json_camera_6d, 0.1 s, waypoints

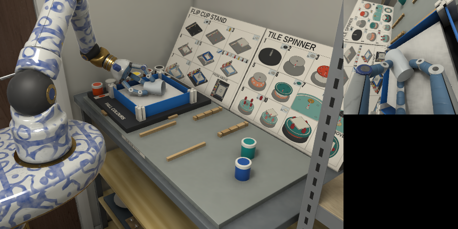R -86 -107 1314, 86 51 -2, -42 73 55, 43, tips 0 -28 147, 26 14 147, -27 15 146. Base. Camera 644, -3 -87 -49
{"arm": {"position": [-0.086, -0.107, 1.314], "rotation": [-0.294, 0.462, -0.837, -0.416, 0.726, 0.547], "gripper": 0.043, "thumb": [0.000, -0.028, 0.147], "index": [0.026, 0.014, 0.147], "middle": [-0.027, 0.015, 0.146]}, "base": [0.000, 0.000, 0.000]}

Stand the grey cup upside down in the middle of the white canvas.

{"arm": {"position": [-0.087, -0.120, 1.309], "rotation": [-0.292, 0.466, -0.835, -0.527, 0.650, 0.547], "gripper": 0.028, "thumb": [0.000, -0.024, 0.145], "index": [0.019, 0.011, 0.144], "middle": [-0.020, 0.012, 0.144]}, "base": [0.000, 0.000, 0.000]}
